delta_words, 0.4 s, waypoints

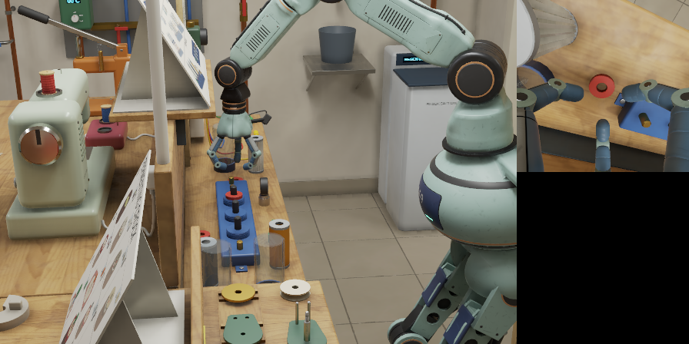R -70 730 1864, 0 100 0, -9 0 -100, 49, tips 0 -33 134, 28 16 134, -28 16 134. Base. Camera 747, -1 37 93, 100 2 0

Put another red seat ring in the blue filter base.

R left 2 down 44 away 1 tipaway 0 close 1t500500500i500500500m500500499 B500500500
